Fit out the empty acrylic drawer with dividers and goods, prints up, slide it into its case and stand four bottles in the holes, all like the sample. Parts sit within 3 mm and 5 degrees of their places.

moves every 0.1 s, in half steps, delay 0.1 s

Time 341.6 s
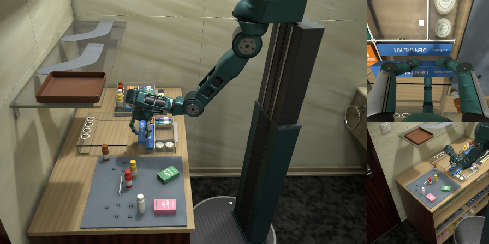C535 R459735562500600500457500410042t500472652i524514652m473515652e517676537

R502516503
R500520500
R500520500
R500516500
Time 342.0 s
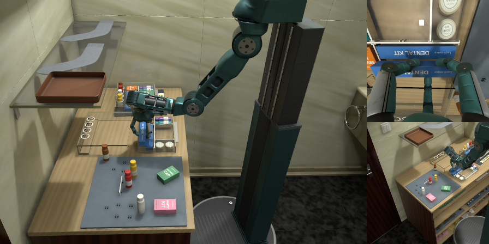C535 R460738563500600500457500410042t500472652i524514652m473515652e517676537

R500510500
Rt500500499i499499499m504498498
R500502500t500497500i503502500m500500499
R500500500t500494501i505503501m497502500
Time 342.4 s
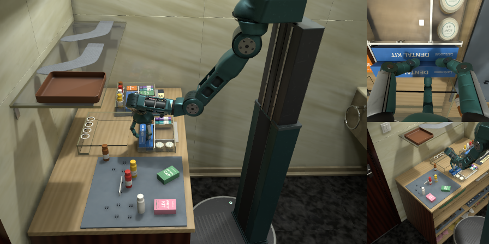C535 R460741563500600500457500410042t500472652i524514652m473515652e517676537

Rt500494501i505503501
Ri504502501
R500500500t500499500
hold
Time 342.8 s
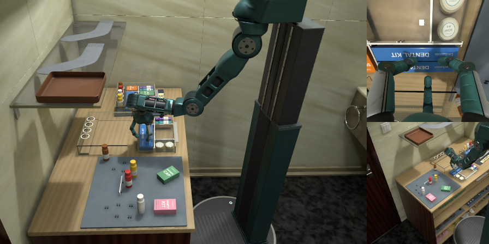C535 R460741563500600500456500410053t500465652i530517653m471517652e517676537

hold
R500490500501500502500
R501474497503500505500t500502500i497498500m502499500
R501452493504500511500t500505500i495497500m504498500
R500436479504498516500
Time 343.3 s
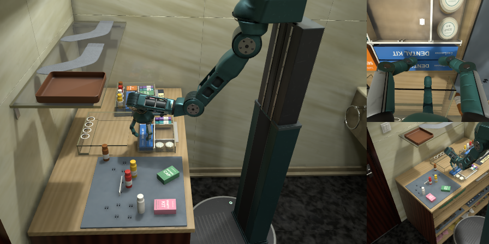C535 R459738563498600501456500410052t500466652i530517653m471517652e518677537

R494428448505492518500t500502500i499500500m501499500
R488430417504482516500t500503499i495497498m505497498
R483448391502464503500t500502500i499499500m502499500
R479466379501446490500i497498499m502499499
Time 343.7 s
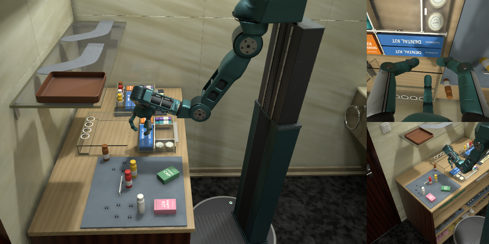C535 R458724553486599504462498407043t500470652i525515652m474515652e524680532

R476484378500434484500t500504499i494497498m505497499
R475492381502428483500t500501500i499499500m501500500
R479498384501424486500t500499500i502501501m498501501
R481500383501424490500t500498501
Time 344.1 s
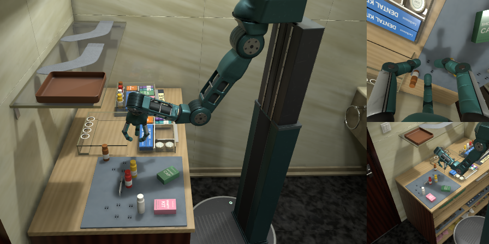C535 R454719528494600501506501400034t500474651i521512651m479512651e521678522

R480506378501426493500m498501501
R479508379501432497500
R482512393499444498500
R486516416498458501500
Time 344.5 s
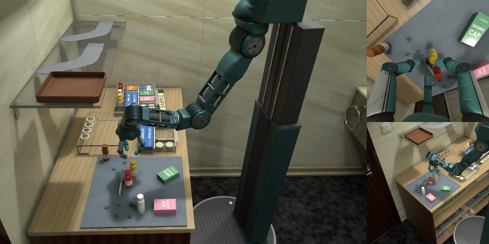C535 R450720503500600501556501417040t500472652i524514652m475514652e519676513

R491518448498474501500
R497518474498488501500
R498510492498496501500
hold
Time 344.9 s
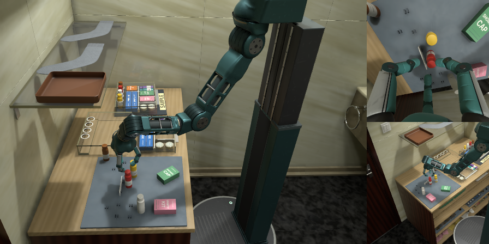C535 R448724490500600501573501431040t500472652i524514652m475514652e519674508

R500500500
hold
R500502500
R500514500
R500526500497500499500
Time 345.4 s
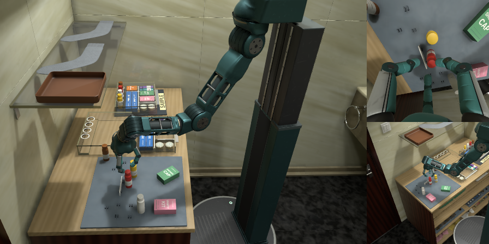C535 R448724490500600500573500432040t500472652i524514652m475514652e519674508

R500530500
R500528500
R500524500
R500518500
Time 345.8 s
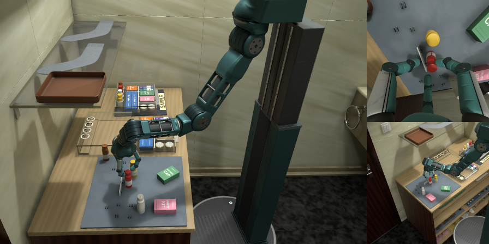C535 R448730490500600499573499432040t500472652i524514652m475514652e519675509

hold
hold
hold
Rt500505500i496498500m504498500
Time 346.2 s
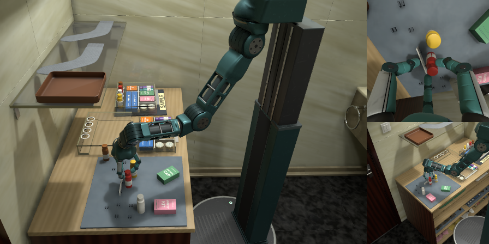C535 R448732490500600499573499432040t500472652i524514652m475514652e519675509

hold
Rt500505500i496498500m504498500
Rt500505500i496498500m504498500
Ri496498500m504498500
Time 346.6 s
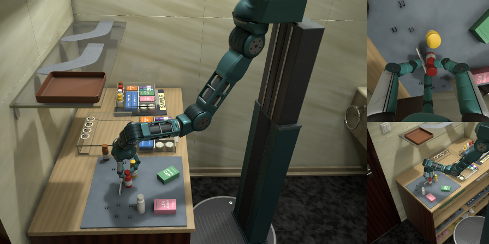C535 R448732490500600499573499432030t500477652i520512652m479512652e519675509

Rt500502499i497498499m503498499
Rt500504498i493496497m507496497
Rt500506497i491495495m509495495
hold
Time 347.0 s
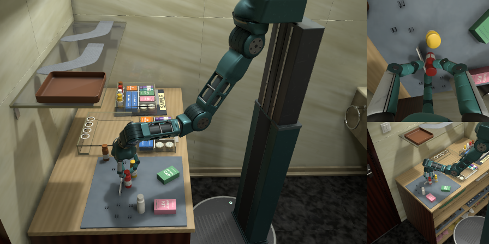C535 R448732490500600499573499432024t500482651i518510652m481511652e519675509

hold
R500490500
R504480500
R523484501
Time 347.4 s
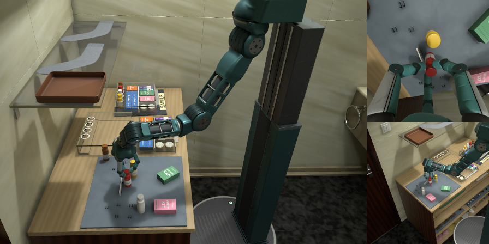C535 R448731490500600499573499432020t500486649i517510651m482511652e519675509

R540496503
R533510502
R514518501t500499500
Rt500496501i496498498m505497498
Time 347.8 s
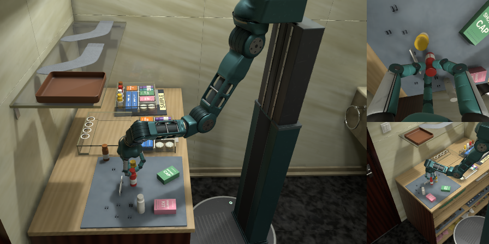C535 R454731490500600499573500432020t500486649i517510651m482511652e524678510

Rt500490502i502501500m499501500
Rt500488503i506504501m494503501
R500500500t500490502i507504501m494504501
Rt500495501
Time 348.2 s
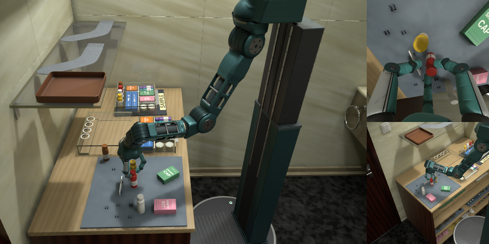C535 R454732490500600499573499432033t500475652i521512652m479512652e525678510

Ri502501500
hold
hold
hold
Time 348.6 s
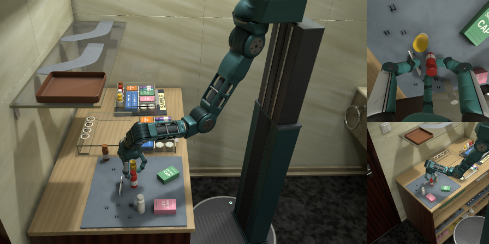C535 R454732490500600499573499432040t500472652i525514652m475514653e525678510

R500490500
R499480498500498500500t500503500i498499500m503498500
R488468495500492500500t500505500i496498500m505497500
R477464492502484499500
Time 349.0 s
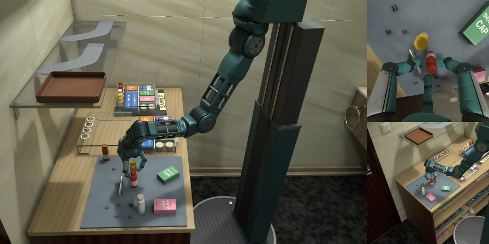C535 R454730490500600499574499433037t500474652i524514652m477514653e524678510

R461478487502464499500t500505500i496498500m505497500
R455502484500444500500t500505500i496498500m504498500
R463526486500434500500i496498500
R475540491501434502500t500503499i496498499m505497498
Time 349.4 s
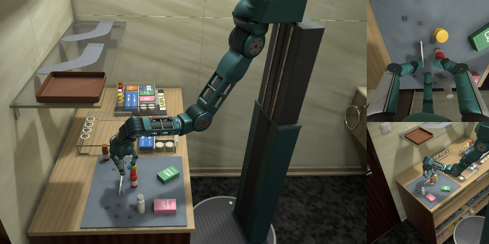C535 R446727487501600500590499457025t500480652i519511652m482510653e520676509

R486546496501438502500t500501500i499499500m501499500
R494546497499446503500i499500500
R497538499498462501500t500499501
R500528500500478500500
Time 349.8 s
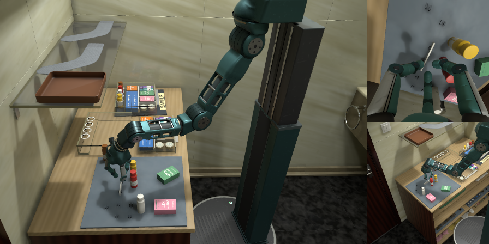C535 R443736486500600501600500498021t500481652i517510652m484509653e521676512

R500514500500488500500
hold
hold
hold
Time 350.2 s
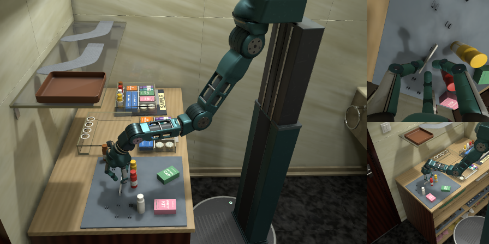C535 R443739486500600501600500506022t500481653i517510652m484509653e521677513

R502516499
R503532496498500501500
R503538496
R502536499
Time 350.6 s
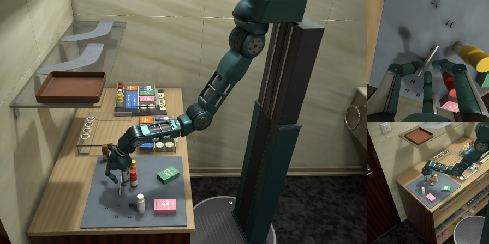C535 R443743486500600500600500505022t500481653i517510652m484509653e521677513

R500528500
R500518500
R500508500
hold
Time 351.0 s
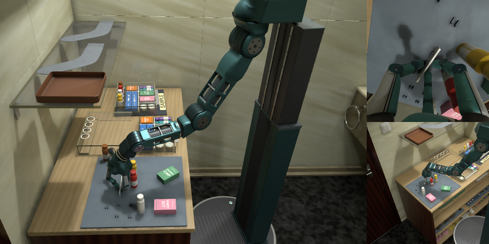C535 R443748486500600500600500505022t500481653i517510652m484509653e520676513

R500500500
Rt500504500i498499501m503498500
Rt500506500i496498501m505497500
Rt500506500i496498500
Rt500506500i494497500m505497500
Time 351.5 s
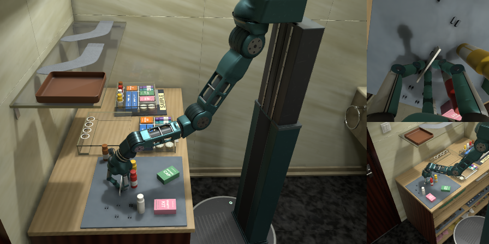C535 R443748486499600500600501505015t500485653i515508653m487508653e520676512

Rt500506500i495497500m505497500
Rt500501499i495497499m505497499
Ri494496499m501500499
Ri494496499
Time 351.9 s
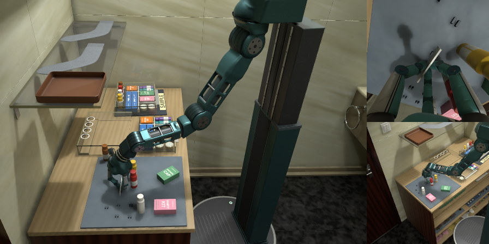C535 R443748486499600500600501505007t500487653i510506653m490506653e520676513

Ri497498499
Rt500508497i493496495m509495496
Rt500514493i486492489m516491490
Rt500518490i480489485m520488486
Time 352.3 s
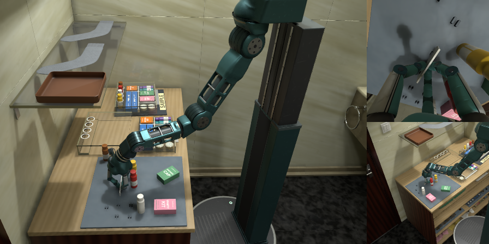C535 R443748486500600500600500505003t500488653i507504652m493504652e520676513

Rm518490488
Rm518490488
hold
hold
R500490500
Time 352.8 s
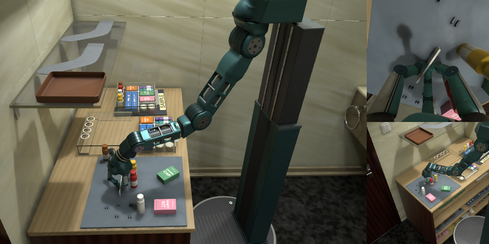C535 R443748486499600500600501505000t500488652i506503651m494503651e520676513

R500474500
R501450502
R503428510500502500500
R511408528499512498500
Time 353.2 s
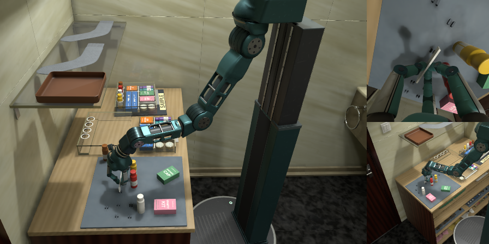C535 R443741486499600500600501505000t500488652i506503651m494503651e521677513

R522404552499522498500
R536428581502534499500
R546458603502542499500
R551482613501550497500
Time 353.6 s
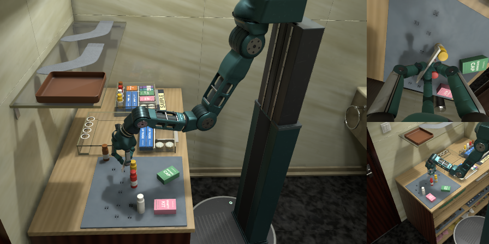C535 R449724499499600500599501487000t500488652i506503651m494503651e526680517

R552496618499554498500
R550502619501556497500
R551502620502558499500
R552500618502560499500
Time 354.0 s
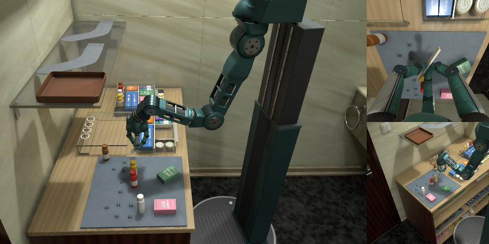C535 R459722523500600499587500451000t500488652i506503651m494503651e535685525

R552502618502560499500
R552502618502560499500
R552502618502560499500
R552502618501558497500
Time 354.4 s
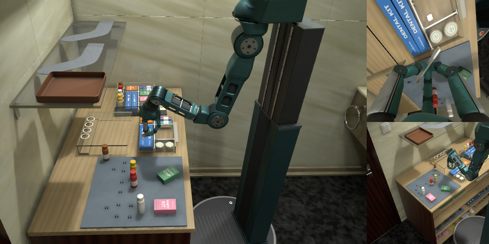C535 R470723548499600499558500419000t500488652i506503651m494503651e542687531

R550504619501554497500
R547520613502550499500
R544540604502546499500
R531558572502536499500
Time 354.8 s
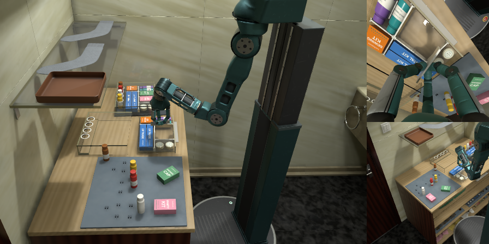C535 R480725571499600499524499403000t500488652i506503651m494503651e544687535

R518564540502524499500
R507552517503514498500
R502532503
R497514499501502502500
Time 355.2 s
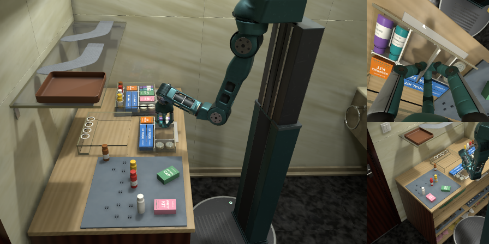C535 R483737579500600499507499400000t500488652i506503651m494503651e545687537

hold
hold
hold
R500502500
Re500494500
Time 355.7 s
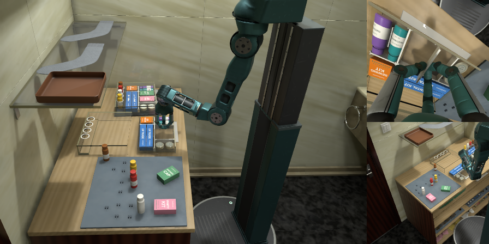C535 R483738579499600499507499400000t500488652i506503651m494503651e545687537

Re500484500
Re502476499
Re502470499
Re502466499
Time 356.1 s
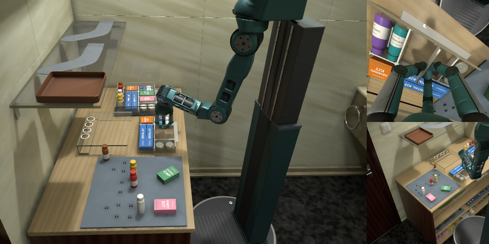C535 R483738579500600499507499400000t500488652i506503651m494503651e545684537

Re500462500
Re498460501
Re498458501
Re497458502
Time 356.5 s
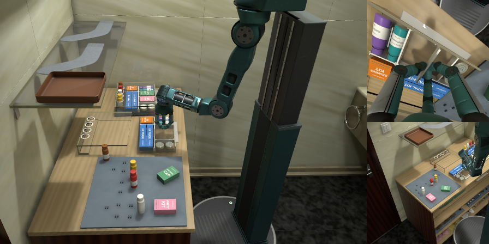C535 R483738579500600499507499400000t500488652i506503651m494503651e546677537

Re494460501
Re494464501
R500498500e494468501
Re497476502
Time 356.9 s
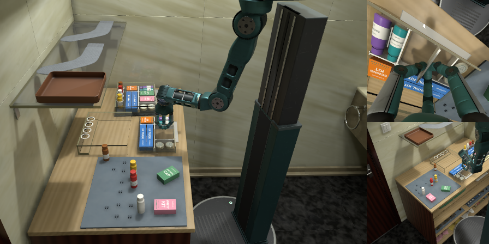C535 R483738579500600499507499400000t500488652i506503651m494503651e545668537

hold
hold
hold
hold
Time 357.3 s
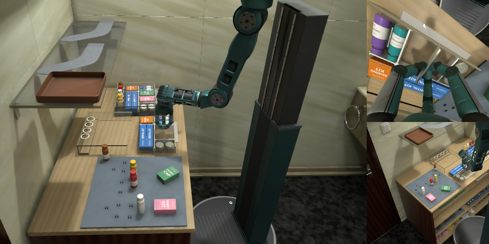C535 R483738579500600499507499400000t500488652i506503651m494503651e544665537

hold
R498500497506500499500
R494502494512500500500
R494506494512500500500
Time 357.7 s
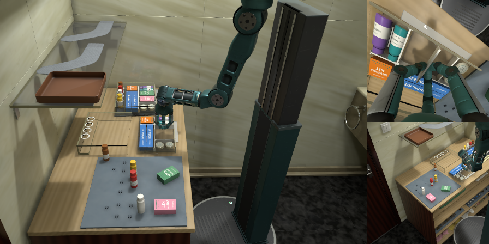C535 R483738579500600502507502400000t500488652i506503651m494503651e544665537

R498510497
R500512500
R503512501
R503510501
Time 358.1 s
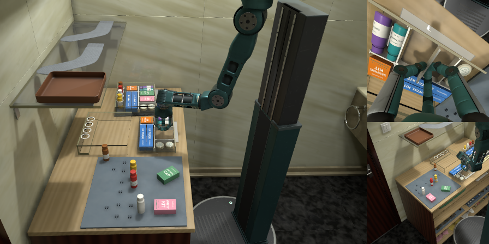C535 R483740579500600506507506400000t500488652i506503651m494503651e544665536

R503510501
R500510500
R500510500
R500512500
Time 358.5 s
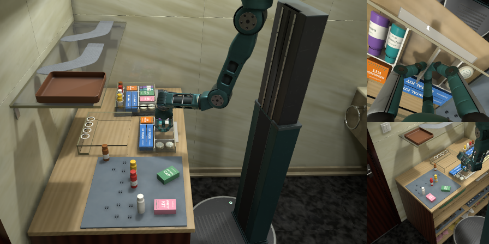C535 R483742579499600506507506400000t500488652i506503651m494503651e544665537

R500512500
R502512499
R502512499
R499512498
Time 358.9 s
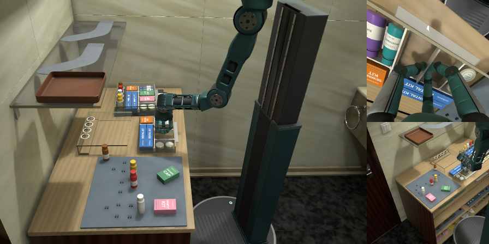C535 R483745579500600506507506400000t500488652i506503651m494503651e543665537

R499512498
R499512498
R500510500
hold
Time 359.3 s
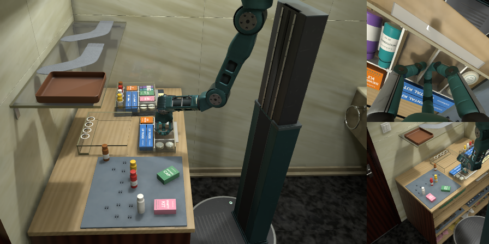C535 R483747579500600506507506400000t500488652i506503651m494503651e542665537

hold
Rt500514493i484491490m515491490
Rt500506497i493496496m507496496
Rt500499500i501500500m499500500
Rt500499500
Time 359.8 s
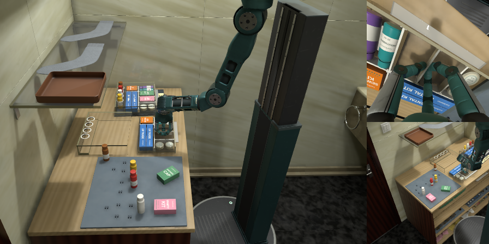C535 R483748579499600506507506400001t500488652i506504652m494504651e541665537

Rt500499500i501501500m499501500
Rt500499500i502501500m498501500
Rt500497500i503502500m497502500
Rt500497499
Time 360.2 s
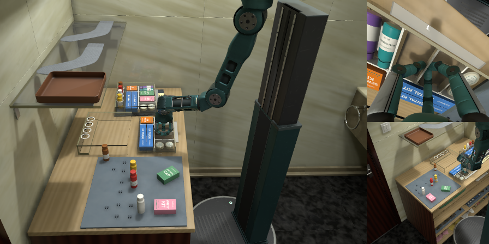C535 R483748579500600506507506400006t500485653i508505652m492505651e541665537

Rt500499499i503502500m497502500
Rt500501499i503502500
Rt500501500m497502501
hold
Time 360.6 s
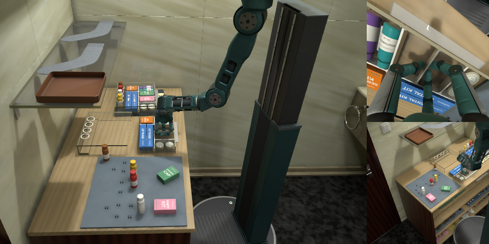C535 R483748579500600506507506400013t500484652i512507652m488507651e541665537

Ri501501501
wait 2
R500488500
R501474497t500497500i503502500m497502500
R500452488t500492500i508504499m492505500
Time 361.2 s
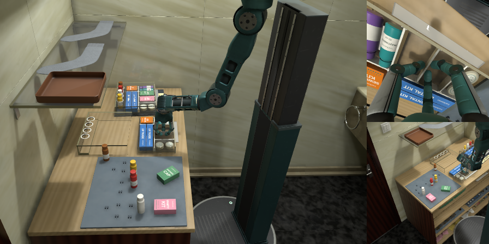C535 R483746579500600506507506400015t500484652i514508653m487508652e542665537

R500432470t500487500i512507500m488507500
R501430436499502503500t500484500i515509500m485509500
R503440402498506505500t500483500i516509500m484509500
R503458382498510508500t500484500i514508500m486508500
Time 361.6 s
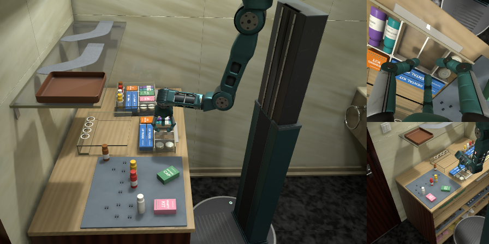C535 R483733569498600506506506400047t500468652i527516652m473516652e547666534

R503476373497514511500t500490500
R502490368494516515500i505503500m495503500
R502498368493518516500
R502500368493518516500
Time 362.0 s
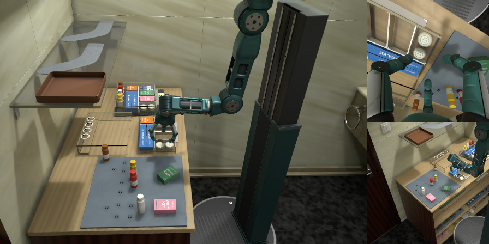C535 R484728543489599505495504400072t500455652i538522652m462522652e554667530

R502502368494518517500
R501502367492520518500
R502502368489520517500
R502502368489520517500
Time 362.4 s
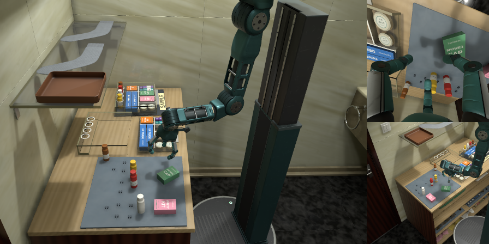C535 R484728516477597503481499402073t500455652i539522652m461522652e553667527

R502502368489520517500
R502502368488518516500
R503502366488518516500
R503506366490516515500
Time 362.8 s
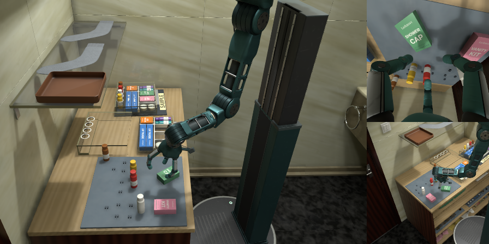C535 R485728489466594500469489406073t500455652i539522652m461522652e548665518

R502510371491514512500
R502514392491512509500
R502516417492508507500
R501518449495504503500
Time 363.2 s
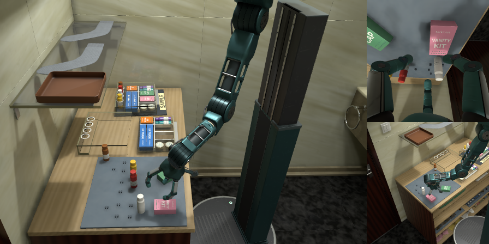C535 R485731464457590499461481410073t500455652i539522652m461522652e541660502

R501516472497502502500
hold
R501502497
hold
